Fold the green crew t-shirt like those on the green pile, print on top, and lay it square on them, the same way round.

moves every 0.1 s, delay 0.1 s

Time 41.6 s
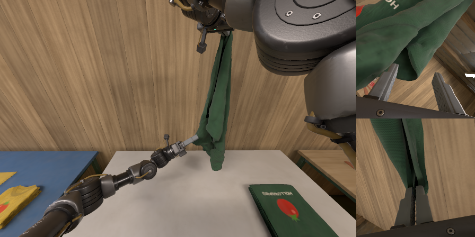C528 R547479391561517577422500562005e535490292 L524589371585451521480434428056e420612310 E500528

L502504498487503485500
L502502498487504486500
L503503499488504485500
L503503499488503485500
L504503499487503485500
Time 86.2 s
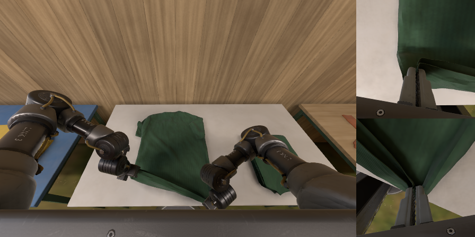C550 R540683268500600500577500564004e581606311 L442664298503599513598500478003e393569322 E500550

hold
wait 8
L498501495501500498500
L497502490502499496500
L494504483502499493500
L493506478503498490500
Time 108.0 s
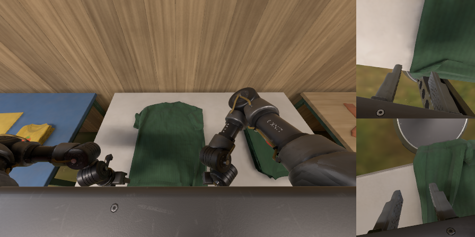C555 R541671272500600500400500501044e565584326 L430671273514599500599486499044e360588283 E500555

L501499500
hold
L501500500
hold
hold
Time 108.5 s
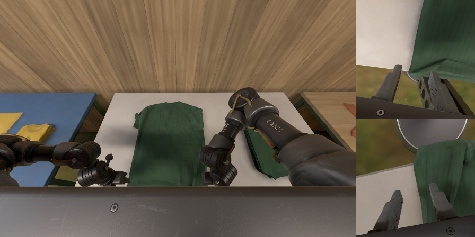C555 R541671272500600500400500501044e565584326 L430671273514599500599486499044e360588284 E500555

hold
R499505501 L501504501500500502500
R497510503 L503509503500500503500
R496516504 L504516505500500505500
R496521505 L504521505500500507500
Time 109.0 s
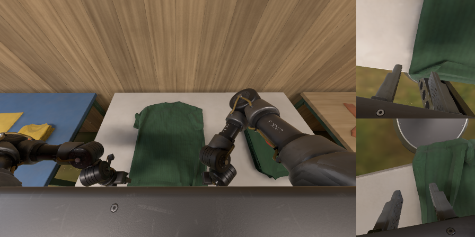C555 R540674273500600500400500501044e568586325 L431674274511599500599489499044e364591287 E500555

R497524503e522522488 L503524502500500508500
R499523502e526525485 L502523501500500507500
R501520500e522521486 L500520500500500505500
R501515500e513513491 L499515499
Re506506496 L499508499500500501500
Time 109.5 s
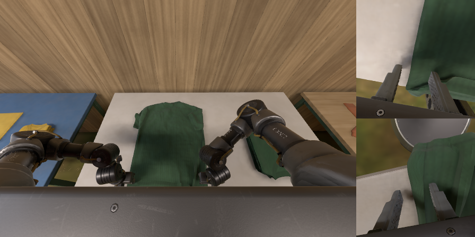C555 R539685274500600500400500501044e577596319 L431685275500600500600500499044e373599292 E500555

R499502500
hold
R500501500
hold
hold
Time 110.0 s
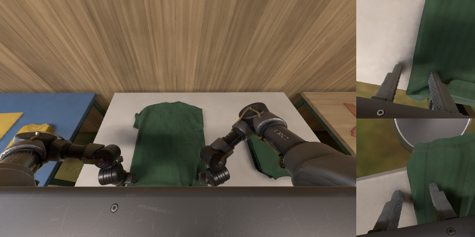C555 R539686274499600500400499501044e578596319 L431685275500600500600500499044e373600292 E500555

R500500500500500500489 L500500500500500500489
hold
hold
R500501500
hold
hold
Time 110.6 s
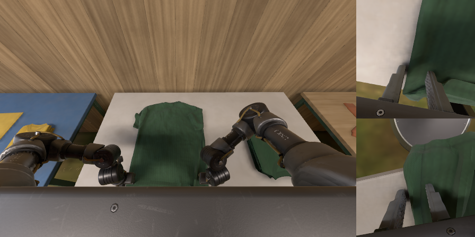C555 R539686274499600500400499500033e578596319 L432685275500600500600500499033e373600292 E500555

R500500500500500499489 L500501500500500500489
hold
hold
R500501500 L499500500500500500497
hold
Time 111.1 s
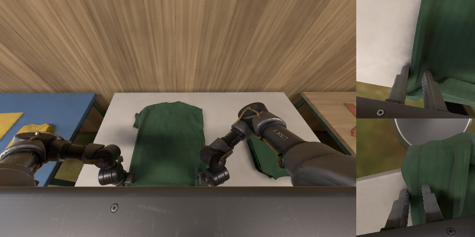C555 R539685274500600500400500501022e577596319 L432685275500600500600500499020e373600292 E500555

L500501500
hold
R500501500500500500490 L500500500500500501490
hold
L500501500
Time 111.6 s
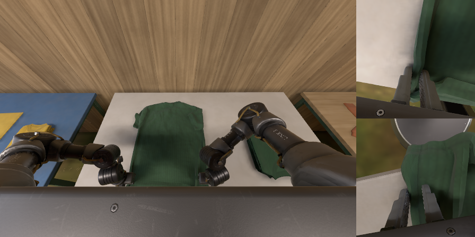C555 R539686274500600500400500500022e577596319 L432685275500600500600500499011e374600292 E500555

hold
R501501500500500500497
hold
R501501500500500500495 L500501500500500500495
L500501500500500500495
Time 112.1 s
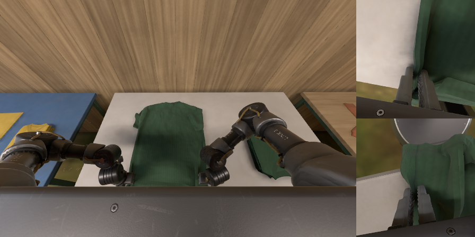C555 R539686274499600500400499500004e578596319 L432685275500600500600500499011e374600292 E500555

L500501500500500500495
L500501500500500500495
hold
R500501500500500500490
hold
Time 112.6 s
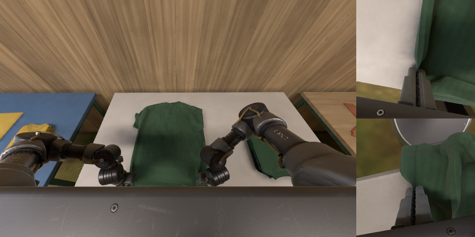C555 R539686274499600500400499500003e578596319 L432685275500600500600500499003e374600292 E500555

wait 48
L500500500
hold
hold
hold
hold
R502498500500500502500e513501496 L500499500500500498500
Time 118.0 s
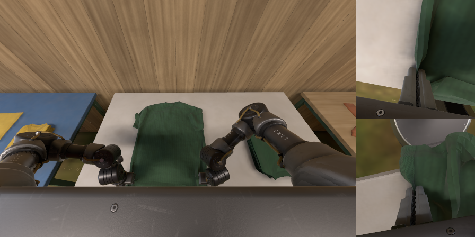C555 R539685274499600500400499500003e578596319 L432685275500600500600500499003e374600292 E500555

R504496500500500504500e529503492 L500496500500500495500
R506493500500500508500e549503485 L501492500500500492500
R507491500500500510500e561501480 L501490500500500490500
R507489500500501511500 L502489501500500489500
R507488501500500512500 L502488501500500489500
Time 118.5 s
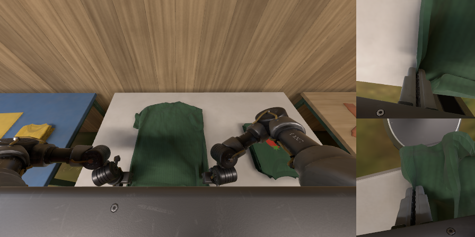C555 R541682274487599500401487501003e599597311 L432682275513599499599487499003e362594282 E500555

R507488501500500512500 L501488502500500488500
R508488501500500512500 L501488501500500488500
R506489500500500510500 L501490501500500490500
R504492501500500508500 L501493500500500493500
R502496501 L500496501
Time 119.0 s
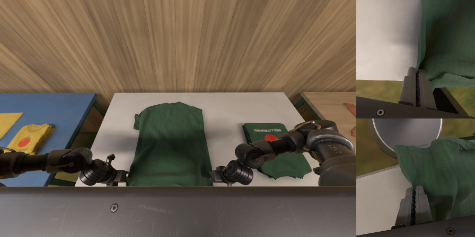C555 R544677275470595500405470500003e625594295 L432677276529596499596471499003e353587271 E500555

L499499501
hold
hold
hold
hold
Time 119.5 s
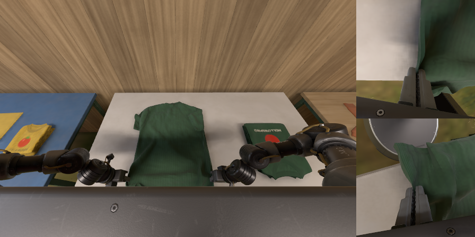C555 R545677275469595500405469501003e627593294 L432677276530595499595470499003e352586270 E500555

hold
L499500499
hold
hold
hold
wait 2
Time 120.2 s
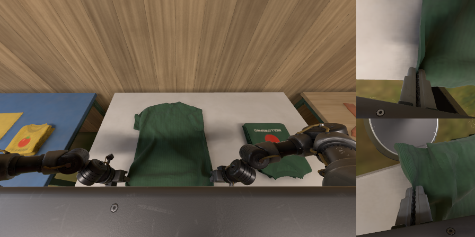C555 R545677275469595500405469501003e627593294 L432677276530595499595470499003e352586270 E500555

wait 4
R501502500500500501500 L500502500500500499500
R501504500 L500505500500500498500
R502508500500500502500 L499508500500500498500
R503510501501500503500 L500509500501500497500
R503511501500500504500 L500510501501500497500
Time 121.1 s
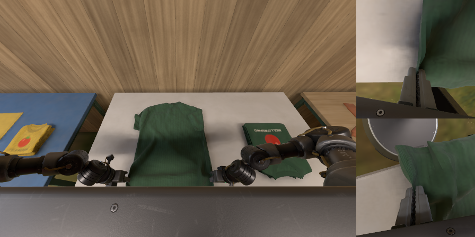C555 R545680275467594500406467500003e630594289 L432680276533594499594467499003e352586268 E500555

R503510501500501504500 L500510500500500497500
R503508501 L500509501500500497500
R503507501501500502500 L500507501
hold
hold
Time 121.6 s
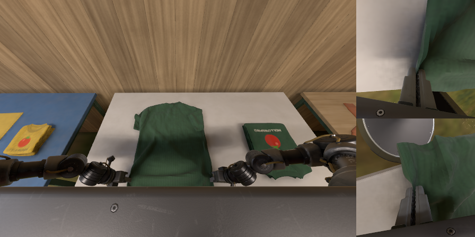C555 R546683275462593500407462500003e633595283 L432683276537593499593463499003e352588266 E500555

hold
L500500500500500500517
hold
L499499500500500500531
L498496500
L497495500
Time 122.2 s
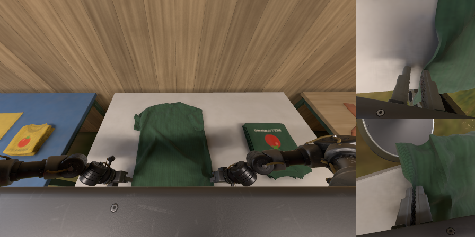C555 R546683275462593500407462500003e633595283 L432683276537593499593463499032e351587266 E500555

L498496500
hold
hold
hold
L495490501500500500503e496490501
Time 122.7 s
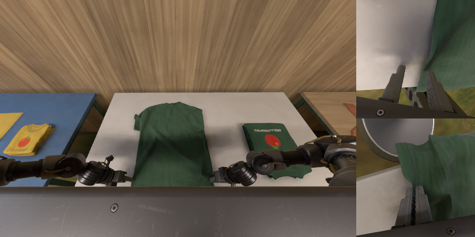C555 R546683275462593500407462500003e633595283 L431682276537593499593463499034e351586266 E500555

L491480503500500501506e493482501
L489471507502502503500
L491469512505505504500
L499474520508509505500
L508481526510512504500
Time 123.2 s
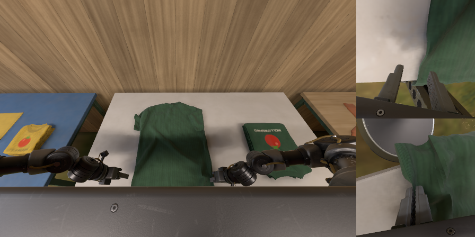C555 R546684275462593501407462500003e633595284 L427669281532595503594468491040e348578268 E500555

L518487533511514504500
L523490538512514504500
L528491542512514504500
L530492543512513504500
L533493545512513504500e535508548
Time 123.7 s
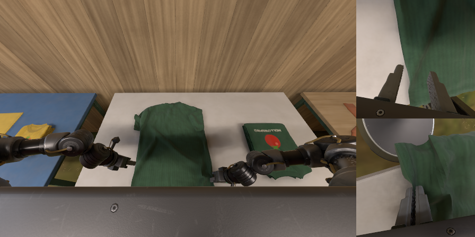C555 R546684275462593500407462500003e633595283 L439664300528595515590479463040e358583285 E500555

L534494545511513504500
L535495546511513504500
L535496545512513504500
L535497544512513504500
L535498543511512504500
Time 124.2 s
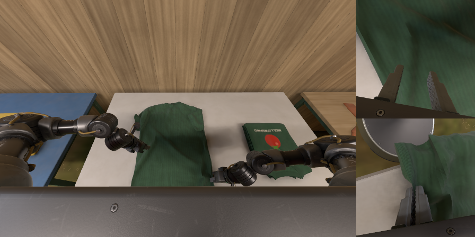C555 R546683275462593500407462500003e633595283 L457662323527592528580495440040e376586305 E500555

L536499542508510501500
L538500542505507499500
L538502541503505498500
L539503540502504498500e534502519
L539504539502504498500e534501518
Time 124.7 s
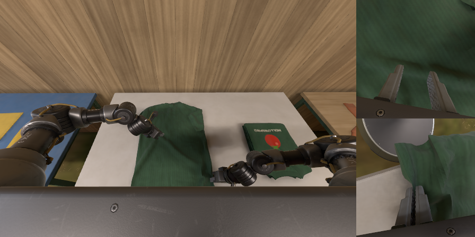C555 R546684275462593500407462500003e633595283 L476663343531590532572500430040e393589315 E500555

L541505539502505497500
L541507538502505497500
L541507537502504498500
L541508536502504498500
L542510536503504498500
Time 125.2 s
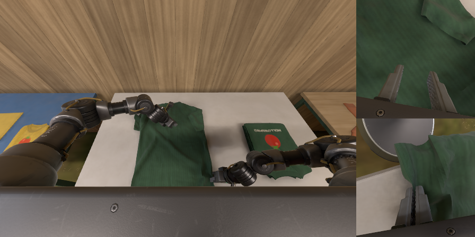C555 R546684275462593500407462500003e633595283 L497666362537587532566499425040e413590322 E500555

L542512536503504498500
L541511534502504498500
L534509528501503498500
L524507520502502499500
L512504511501501499500
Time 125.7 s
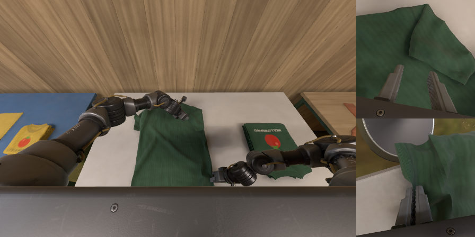C555 R546684275462593500407462500003e633595283 L515671377541585532561500421040e436590324 E500555

hold
hold
hold
hold
L502505503500498501500
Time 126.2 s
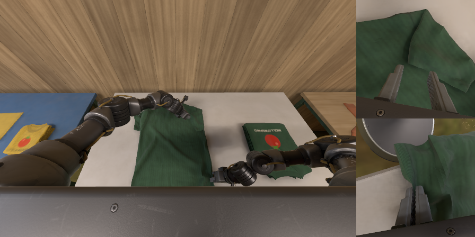C555 R546684275462593500407462500003e633595283 L516671378542585532561500421040e438590324 E500555

L504509507500496501500
L506515511499494501500
L507518513498493502500
L509522513498494502500
L509522511499495501500
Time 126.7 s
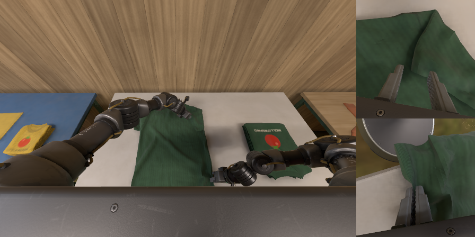C555 R546684275462593500407462500003e633595283 L520679384537587533568499426040e453592321 E500555

L507520508
L505513505
hold
L500501502
Le499500500
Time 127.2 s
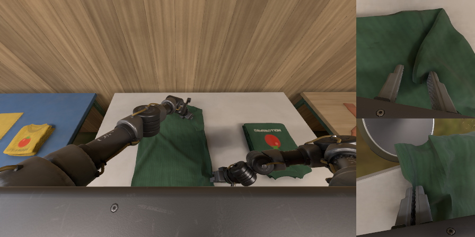C555 R546684275462593501407462500003e633595284 L521684386536587534569499428040e471593315 E500555

Le497500501
hold
hold
hold
L499501500501500501490
hold
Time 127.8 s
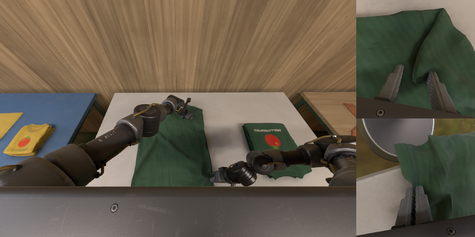C555 R546683275462593501407462500003e633595284 L522684386536587534569500428039e469592316 E500555

L499501500500500500500
hold
hold
hold
L499501500500500500490
hold
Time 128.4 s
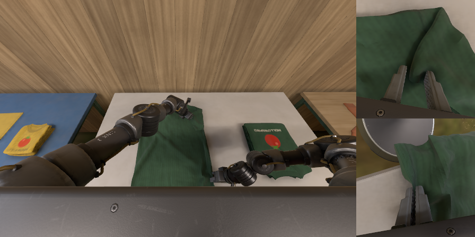C555 R546683275462593501407462500003e633595284 L522684386536587534569500428030e469593316 E500555

hold
hold
hold
hold
L499501500500500501490
hold
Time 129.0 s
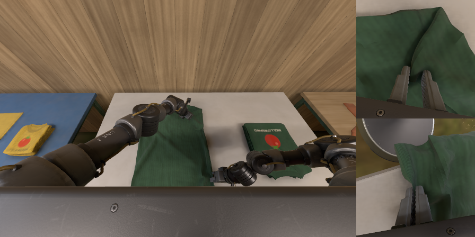C555 R546683275462593501407462500003e633595284 L522684386536587534569499428014e470592316 E500555

hold
hold
L499501500500500500495
L499501500500500500495
hold
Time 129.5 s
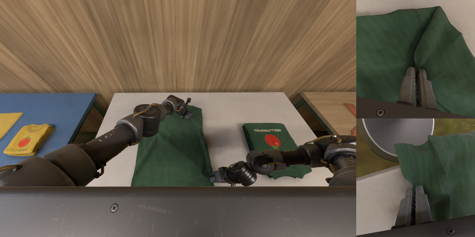C555 R546683275462593501407462500003e633595284 L522684386536587534569500428003e470592315 E500555

hold
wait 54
R499496501500500499500 L497498500
R497491502499500497500 L495492502501499499500
R494485504499500494500 L490485504502499498500
R491481505499500492500 L487481505502500497500
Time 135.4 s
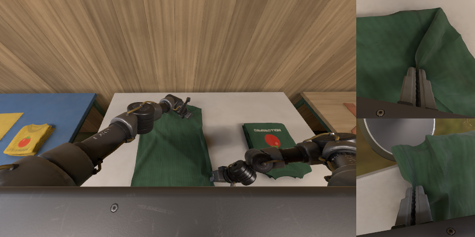C555 R545680276466594500406466501003e629594289 L520682387536586536570500428003e459592320 E500555

R489480505500500491500 L483480505502500498500
R488482505500500490500 L481483504502500498500
R486485505500500489500 L480486504
R484487505500500489500e412480559 L478490505
R481488505500500489500e408478550 L477492504
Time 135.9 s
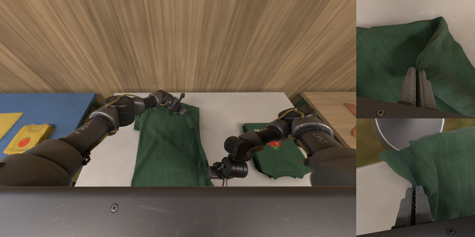C555 R538671278483598500402483501003e601589315 L509673389538584538570500428003e442589325 E500555

R480490505500500489500 L475493504
R480492503500500489500 L476495503
R480494502501500490500 L477496503
R483495502501500493500e443484508 L482498502
R487497501500500495500e460486504 L486499502
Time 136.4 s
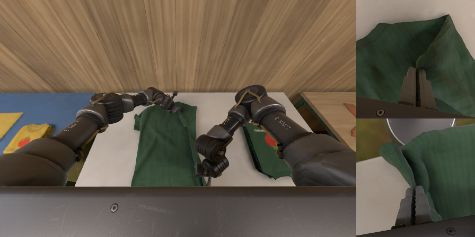C555 R529668280497600500400497501003e564580328 L499671391539584538570500428003e431587326 E500555

R493499501500500497500 L493500501
L498500500
hold
hold
hold
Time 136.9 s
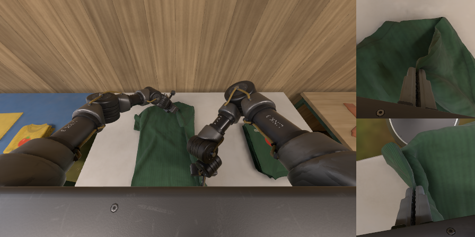C555 R527668280500600500400500501003e558578328 L497671391539584538570500428003e429586326 E500555

hold
hold
hold
hold
hold
hold
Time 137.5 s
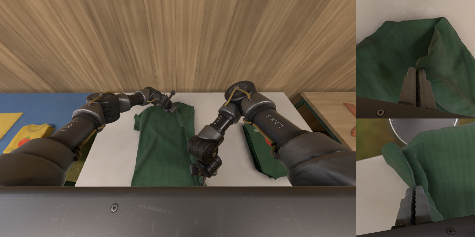C555 R527668280500600500400500501003e559578328 L497671391539584538570500428003e429586326 E500555

hold
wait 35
R495500500500500498500 L495500499
R490501499500500496500 L489500499
R483502500500500494500e465493498 L481502499
R479504500500500492500e459494495 L476504498
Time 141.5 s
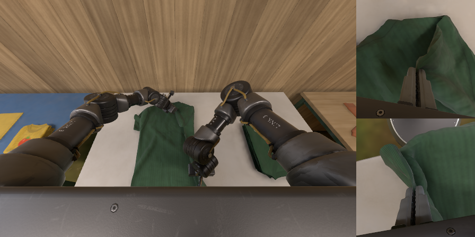C555 R524668280504600500400504501003e551577327 L493671391538584538570500428003e425586326 E500555

R477507500500500491500e458497492 L474507497
R478509499500500491500e461502489 L475508497
R480512499500500491500e466506488 L478510498
R482514499500500492500e470508487 L479512498
R484517500500500493500 L482515498
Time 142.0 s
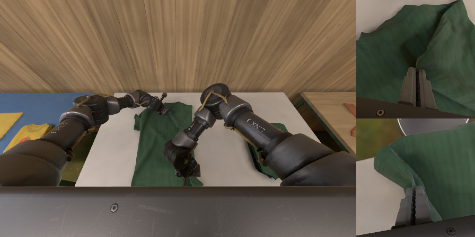C555 R513674280521598500402521501003e533578323 L481677390539584538570500428003e417588324 E500555

R486519500500500493500 L484516498
R490517500500500495500 L488514498
R494513500501500496500 L492510499
R498507500 L497505499
hold
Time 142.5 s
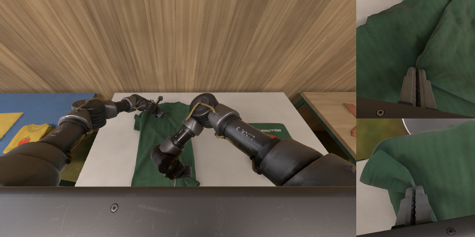C555 R509681280528596500404528501003e525583317 L476682389539584538570500428003e415591322 E500555

hold
hold
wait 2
R500501500500500500513 L500500500500500500513
R500501500499500500529 L500500500500500500527
R500501500
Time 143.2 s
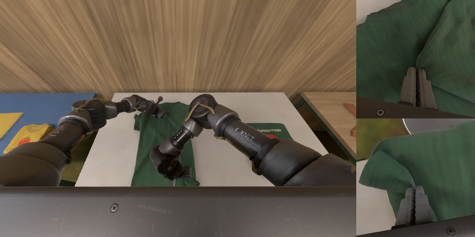C555 R509681280527596500404527501016e525583317 L476682389539584538570500428004e415591322 E500555

R499501500500500500500 L500499500
R498501500 L500498500
L499497500
L499497500
R499500500
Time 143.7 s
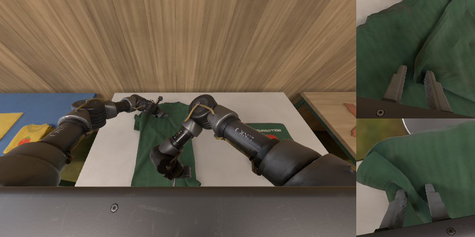C555 R508681280527596500404527501032e525583317 L476681389539584538570500428030e414591322 E500555

hold
hold
hold
R500491500500500502500 L496493497
R500482500500500504504 L492485494500500500506
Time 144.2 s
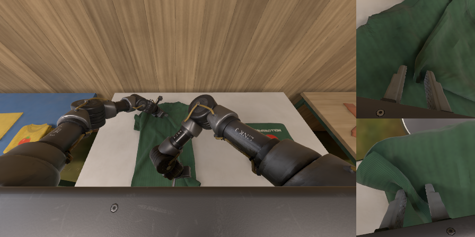C555 R508680280527596500404527501032e525583317 L476680389539584538570500428030e413590322 E500555

R499472500500500506500 L485476491
R498468499500500509500 L479473488500499500507
R498476499500500511500 L474479487499493500500
R499489499500500512500 L471488488498487501500
R501498497500500512500 L471494489496484501500
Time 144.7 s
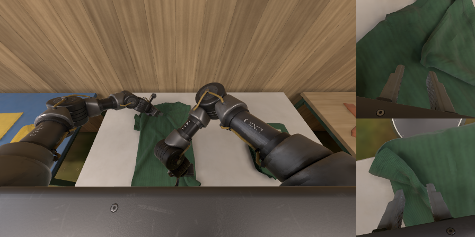C555 R507669280511599500401511501036e533575324 L465670383535585540576500435037e398585319 E500555

R503499496500500512500 L470495490496483501503
R506499495499500512500 L469497489496483501500
R508499494500500512503 L468497489497483502500
R510499492500500513500 L467497490497483502500
R511499491500500513500 L466498490497483502500
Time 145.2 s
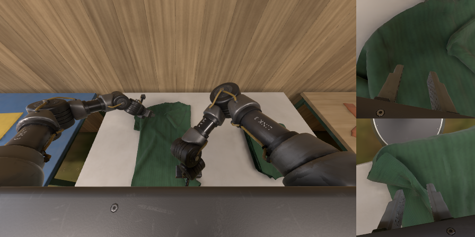C555 R510668277490599500401490501038e548579326 L449668378520588543592499460040e388583314 E500555

R513499490499500512500 L465499491496483502500
R515499489500500512500 L463499491496482502503
R516499488500500513500 L463499491497482501500
R517499488500500512500 L463499492497483501500
R516499489500500510500 L468499493497486501500
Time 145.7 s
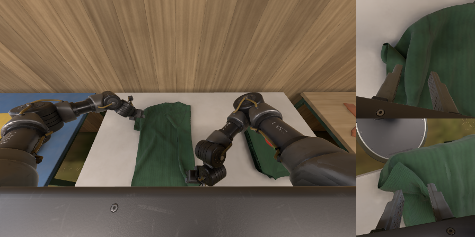C555 R517668272469595500405469501039e578591322 L430668374505591542599499490043e380582310 E500555

R512499492500500508500 L477499496498490501500
R507500496 L487500498499495501500
Re516503492
hold
hold
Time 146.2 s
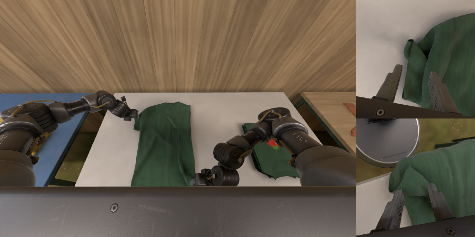C555 R520668270462593500407462501039e595597314 L424668373500591540600500499043e378581309 E500555

hold
hold
hold
L501499500
hold
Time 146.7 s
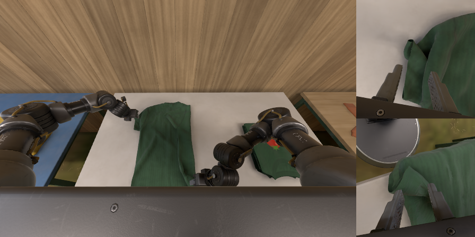C555 R520668270462593500407462501039e595597314 L424668373500591540600500499043e378581309 E500555

hold
hold
R499500498501497499500 L500500500
R497500496501493497500 L499500500
R495501495502489494500 L497502500
R494501495503486492500 L495503500500500500497
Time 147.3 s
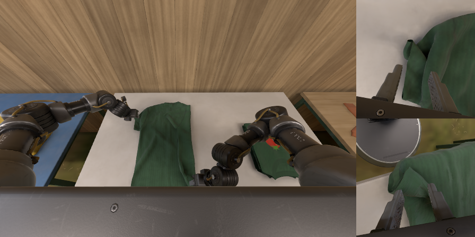C555 R519668269465594499407465495039e585594318 L424667373500591540600500499043e377581309 E500555

R494502496503485491500 L494505501
R495502496503484491503 L495505501500500500497
R497503496503484491500 L497506501
R498503496503484491500 L499507501
R498503497504485491500 L498509502
